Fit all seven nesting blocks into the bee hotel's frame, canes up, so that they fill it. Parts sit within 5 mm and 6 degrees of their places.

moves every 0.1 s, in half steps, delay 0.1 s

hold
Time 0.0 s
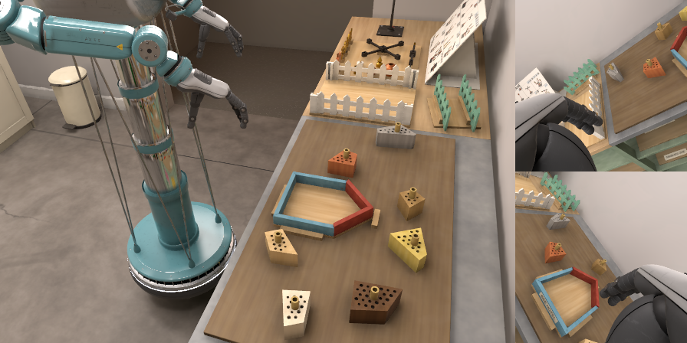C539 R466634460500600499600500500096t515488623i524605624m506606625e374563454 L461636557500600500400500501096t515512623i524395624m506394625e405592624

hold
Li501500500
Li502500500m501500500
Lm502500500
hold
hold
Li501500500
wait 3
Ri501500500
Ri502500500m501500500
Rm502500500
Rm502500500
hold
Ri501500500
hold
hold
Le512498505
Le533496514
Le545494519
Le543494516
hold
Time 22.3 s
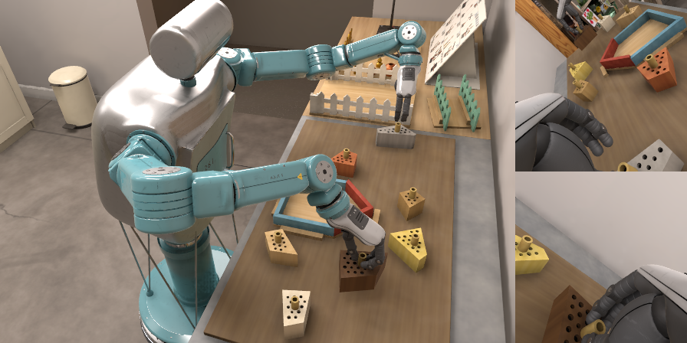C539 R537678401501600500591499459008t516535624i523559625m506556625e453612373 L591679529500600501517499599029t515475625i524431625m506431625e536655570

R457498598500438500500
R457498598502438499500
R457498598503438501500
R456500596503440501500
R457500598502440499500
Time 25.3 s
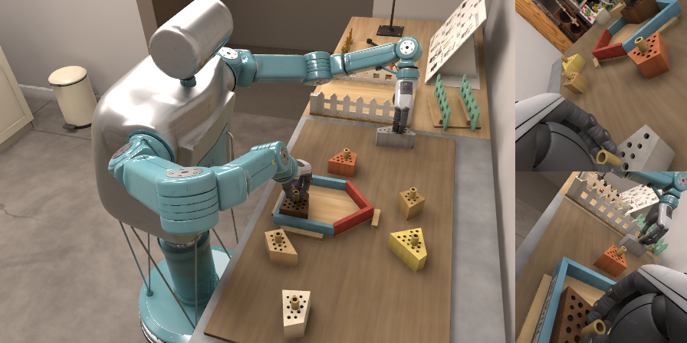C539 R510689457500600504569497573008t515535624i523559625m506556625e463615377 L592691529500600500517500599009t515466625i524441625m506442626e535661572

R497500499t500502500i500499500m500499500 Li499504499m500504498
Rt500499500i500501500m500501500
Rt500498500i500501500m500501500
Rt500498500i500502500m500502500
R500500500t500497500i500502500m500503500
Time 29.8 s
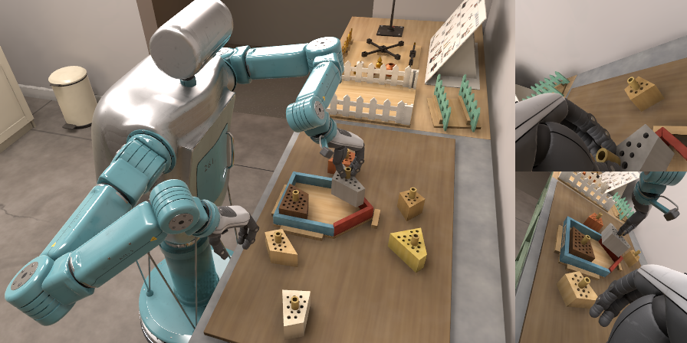C539 R475670399500600500579500561031t515523624i524570626m507570625e395653366 L542677463502600499410502457008t516465624i524441625m507441625e534629523

hold
Re508512499
Re512526498
Re516528498
Re521526499
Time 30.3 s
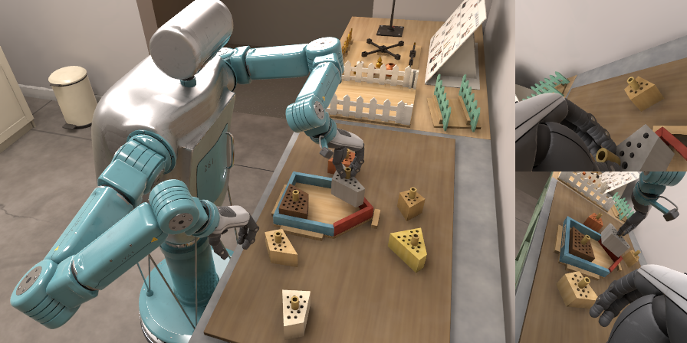C539 R475670399500600500579500561031t515523624i524570626m507570625e398657366 L542677463502600499410502457008t516465624i524441625m507441625e534630523

Re521528499
R499500498e523532500 Lt502492498
Re526534501
Re529538503
Re536542504
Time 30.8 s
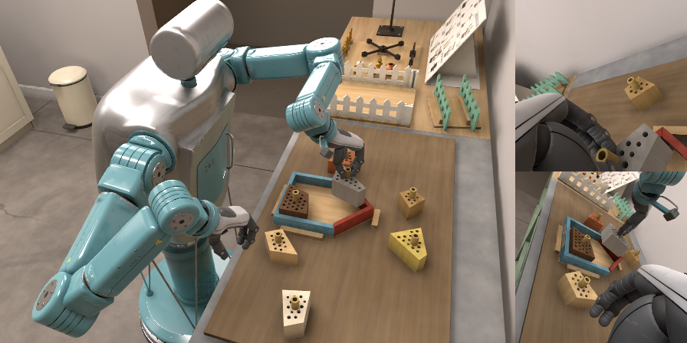C539 R475670399500600500580500561031t515523624i524570626m507570625e404666366 L542677463502600499410502457008t516465624i524441626m507442625e534630523

Re543544506
Re550546508
Re555546512
Re542532510
hold
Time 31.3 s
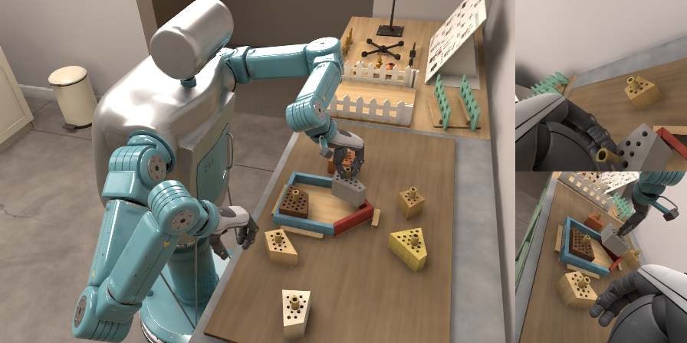C539 R475670399500600500580500561031t515523624i524570626m507570625e416678368 L542677463502600499410502457008t516465624i524441626m507442625e534630523

hold
Lt500492498
hold
R503500501t500501500i500499500m500499500
R518502504e492478490 L498500501498504501500
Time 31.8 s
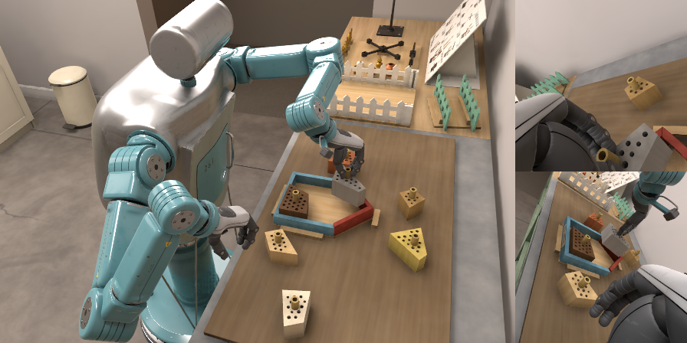C539 R475670399500600500580500561031t515524624i524570626m507570625e416678368 L542677463502600499410502457008t516465625i524441626m507442625e534630523

R543504508500498500500e493454479 L496504501496510501500e503488514
R570506513500496500500e515444476 L498506501498510501500
R591510516e550456480 L500504500e498484505
R600512519499496498500e587488492 L500506500e496486501
R605510522 L500508500e497490499
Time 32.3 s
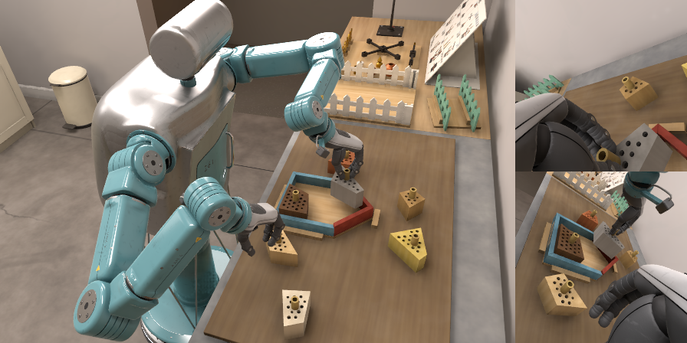C539 R493672403499600500578501563030t515524624i524569626m507569625e425668363 L542679463502600498408501462008t516465625i524441626m507442625e534627525

R605510522499496498500 L500510500e497492499
R605510522499496498500 L500512500e497486503
R605510522501496497500 L504524501e497492499
R605510522501496497500 L513538500e497492499
R605512522499496498500 L515536501
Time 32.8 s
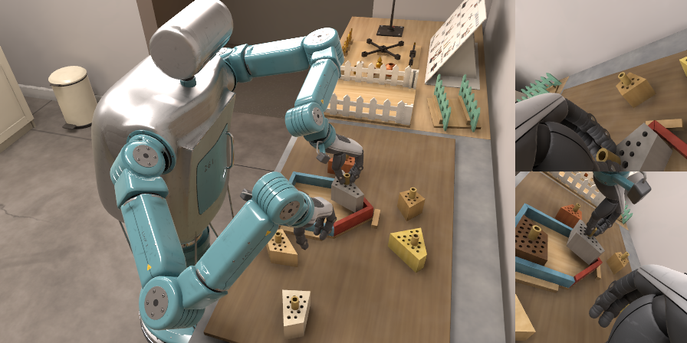C539 R521675408500600500576500566030t515524624i524569626m507569625e453671371 L543685463502600498408501462008t516465625i524441626m507442625e534624524

R605510522499496498500 L511522500
R604510522499496498500 L505514502
R604510522499496498500 L504508501
R606510524499496498500 L504504501
R606510524499496498500 Lt499494498m499503499
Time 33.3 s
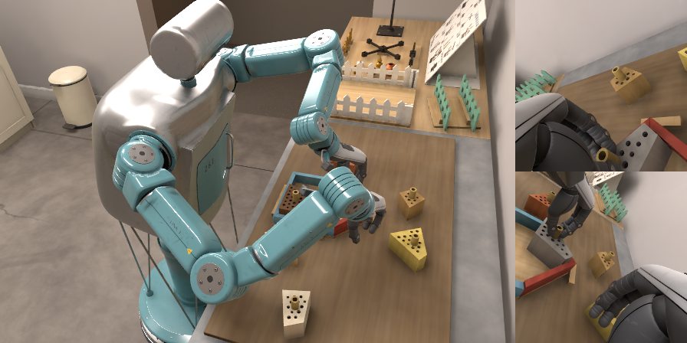C539 R548678413499600500573501568029t515524624i524569626m507569625e474667383 L545689463502600498408501462008t516465625i524441626m507442625e534626524

R605510522499496498500 Lt500497499i500502499m500501499
R604510522499496498500 L500498500t500501500i500499500m500499500
R590508521499496498500
R570506517 Lt500502500i500498500m500498500
R542502510499498496500 Lt500502500i500497500m500497500
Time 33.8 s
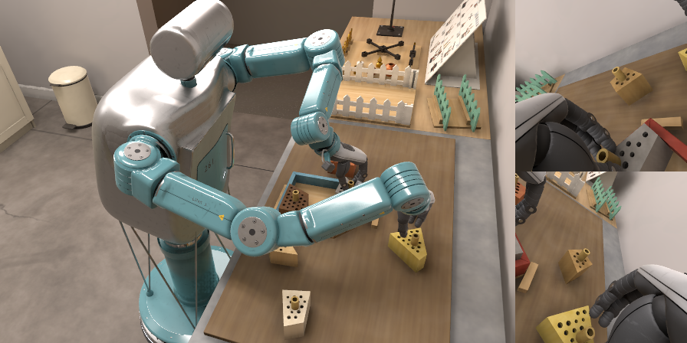C539 R572681418499600500571501571029t515524624i524569626m507569625e491654401 L545688463502600498408501462012t516467625i524440626m507440625e534626525

L500498500t500505500i500495500m500495500
R503500501 L500490500t500509500i500491500m500491500
L500478500m500492500
L500464500t499506500
L500454500
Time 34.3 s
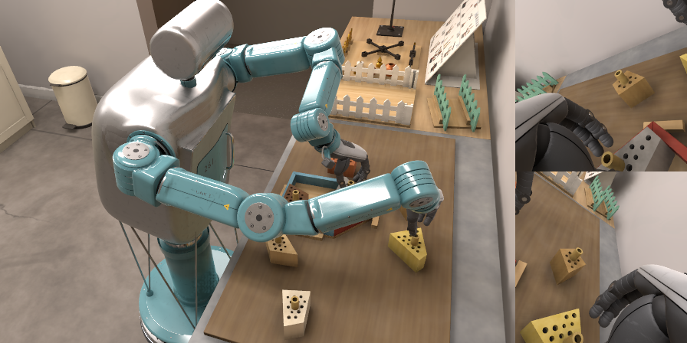C539 R575681419500600499570500571029t515524624i524569626m507569625e492652403 L545683463502600498408501462031t515476625i524430625m507430625e534624525

L500466500
L500486500
hold
hold
R500520500t500503500i500497500m500497500 L500498513500514500500t500498500i500501500m500501500
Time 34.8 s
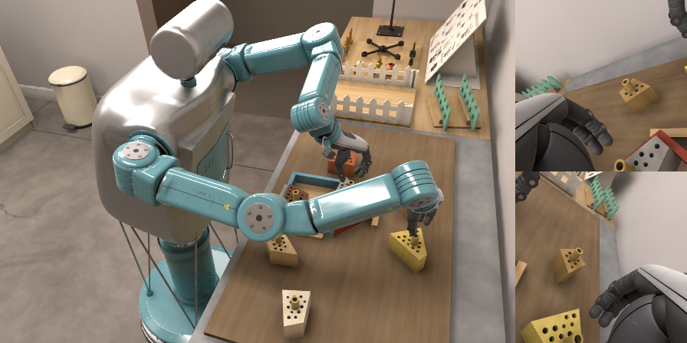C539 R575681419500600500570500571029t515524624i524569626m507569625e492653403 L545680463502600498408501462032t515477625i524430625m507430625e533622526

R500540500501500502500t500504499i500497499m499498499 L502494525500530500500e510486552
R501546502t500502500i500497500m500498500 L505492538500546500500e513484578
R501536502t500504500i500495500m500495500 L506494547501556502500e513490595
R500528500 L506496551501560502500
R500518500t500504500i500495500m500495500 L506496551500560500500
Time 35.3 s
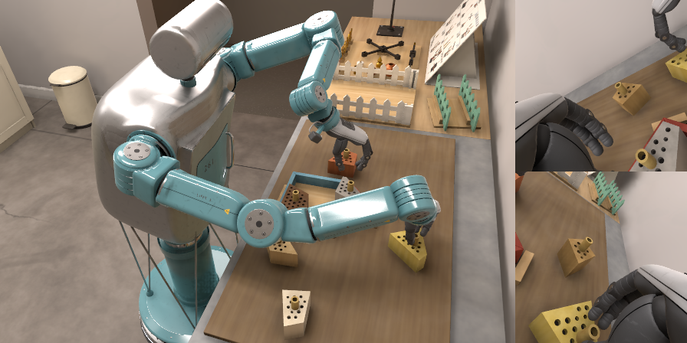C539 R575690419499600500570500571019t515529624i524563625m507564625e491657403 L546678473500600498400500503029t515475625i524431625m507431625e536619546

R500512500t500504500i500495500m500495500 L506496551502562499500
R500508500i500495500m500495500 L506498551502562499500
Rt500504500i500494500m500495500 L506500551503560501500
Rt500504500i500494500m500495500 L506502551501560502500e474522601
Rt500501499i500499499m500499499 L506502551500562500500
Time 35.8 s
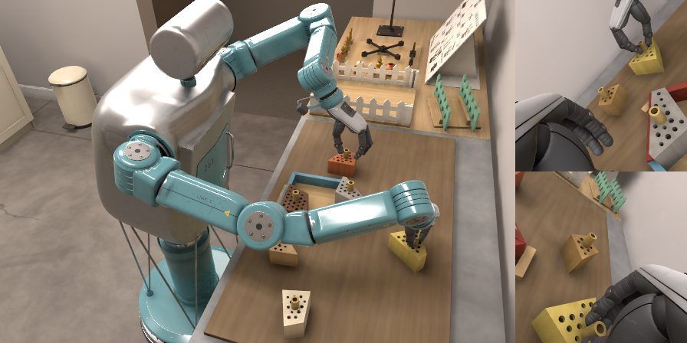C539 R575692419500600500570500571009t515532625i524557626m507557626e491658403 L547678488499600499420500560029t515475625i524431625m507431625e533625575

Rt500505498i499498498m500498498 L506504551502562499500
Rt501509497i499497498m499497498 L506506551502562499500
Rt501508498i499497499 L505506549500560500500
L505506543500550500500
Rm500497499 L505508532501538497500
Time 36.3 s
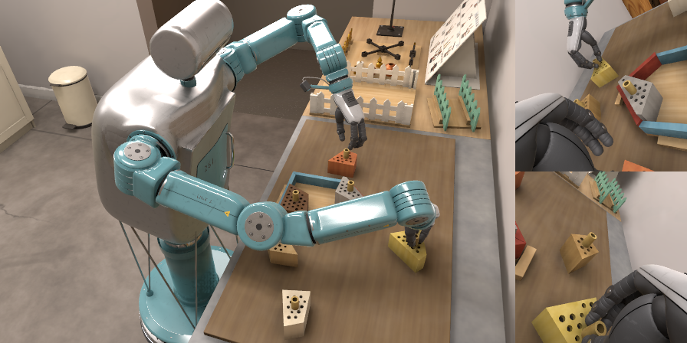C539 R574692419500600500570500571008t515534624i524557625m506557625e491658403 L548679500499600499457501590029t515475625i524431625m507431625e525632593

Ri499496499 L502508516502522499500
L500510506
hold
R500498500
R500492500
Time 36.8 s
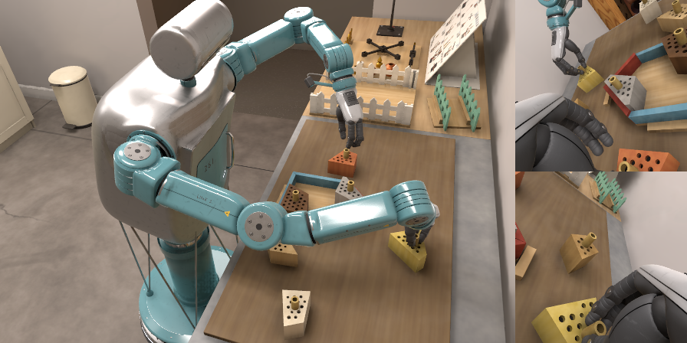C539 R575692419500600500570500571008t515534624i524557626m506557625e491658403 L549681502499600500465500594029t515475625i524431625m507431625e524634595

R500484500
R500470500
R500458500
R500450500
R500450500
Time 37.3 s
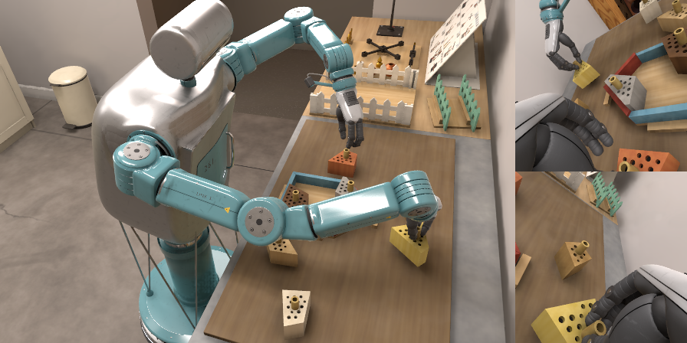C539 R575682419500600500570500571008t515534624i524557626m506557625e492654403 L549681502500600500465500594029t515475625i524431625m507431625e524634595

R500468500
hold
hold
hold
R484494514502510499500
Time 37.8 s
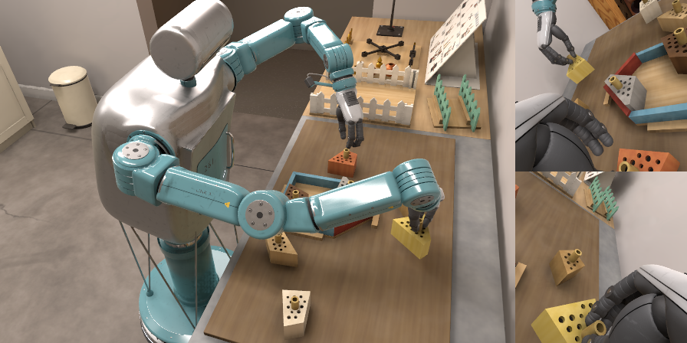C539 R574679419500600500571500570008t515534624i524557626m506557625e492651403 L549681502499600500465500594029t515475625i524431625m507431625e524634595

R463490528502524499500
R443490537502534499500
R433488545503540501500e458552453
R426484554503544501500
R421482558503546501500 L500500500
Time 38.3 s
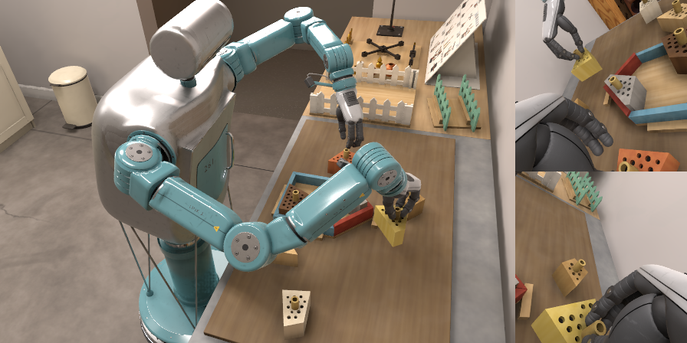C539 R558676430501600501591499542008t515534624i524557626m506557625e483665392 L549681502499600500465500594029t515475625i524431625m507431625e524634595

R419486559504548499500
R419494559504550499500
R421498558504550499500
R422498560502550499500e509488507
R430498553503542501500e516466503
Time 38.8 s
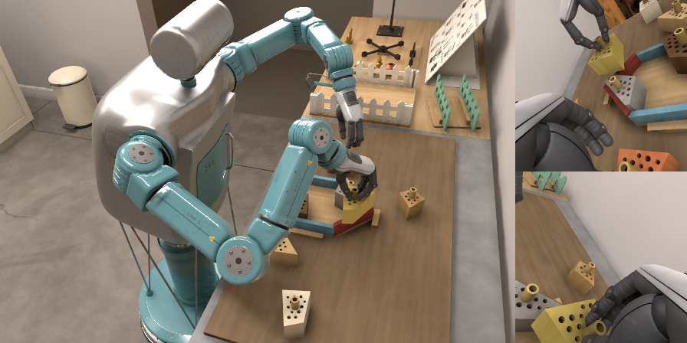C539 R537675446504600502600496498008t515534624i524557626m506557625e480670392 L549681502499600500465500594029t515475625i524431625m507431625e524634595

R445498541503534501500e518464504
R468500524501522502500t500506498e515478507
R489498510
hold
hold
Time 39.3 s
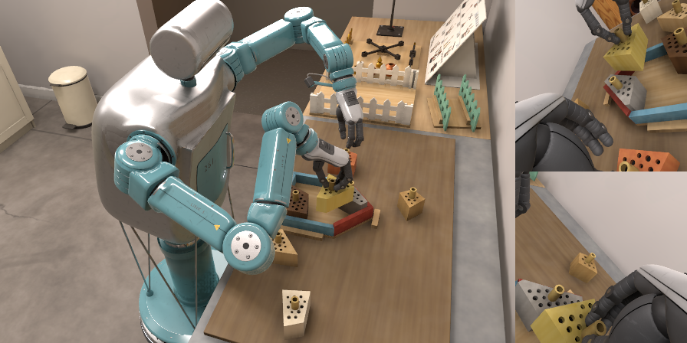C539 R531675450504600503599496485008t515534624i524557626m506557625e483664393 L549681502500600500465500594029t515475625i524431625m507431625e524634595

R500502500501500497500e495496493
R500506500e494494489
R500512500501502497500e493496487
R500520500e492496488
R500530500e490496484
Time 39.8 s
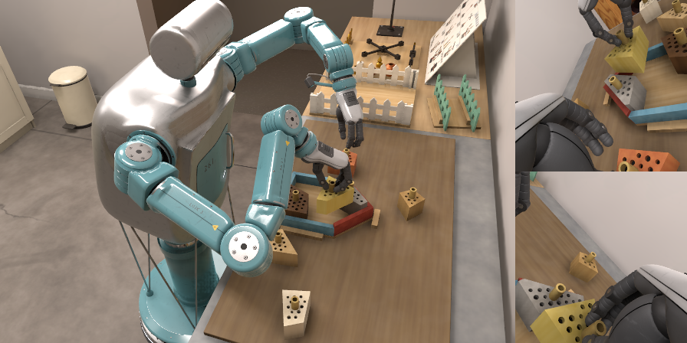C539 R531678450506600503599495484008t515534624i524557626m506557625e482663391 L549681502499600500465500594029t515475625i524431625m507431625e524634595

R502536499e488496483 Le498494501
R511542494e486506486
R517544490e483516489
R517538488
R514522491
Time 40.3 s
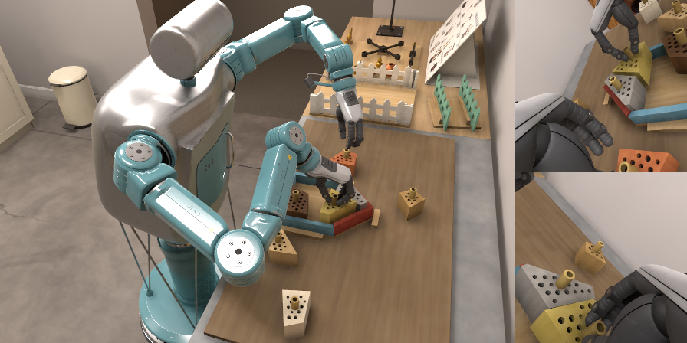C539 R534688448506600503599495484008t515534624i524557626m506557625e478665387 L549681502500600500465500594029t515475625i524431625m507431625e523633595

R509512495
R506506498
R504504499
hold
R501500497
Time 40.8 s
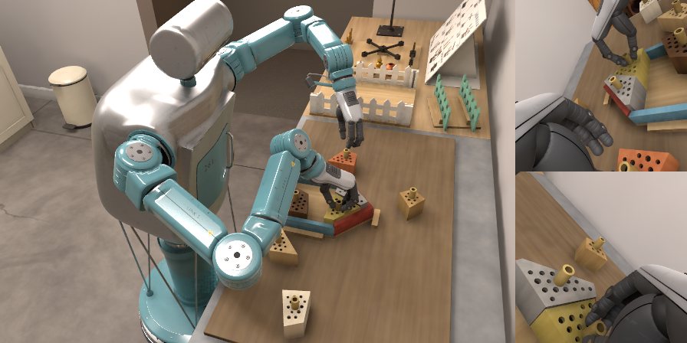C539 R536690448506600503599495485008t515534624i524557626m506557625e478666387 L549681502500600500465500594029t515475625i524431625m507431625e524633595

hold
hold
R500500500t500505499m500498499
R500498500498500501500t500502500i500499500m500499500
Rt500499500i500501500m500501500
Rt500499500i500502500m500502500
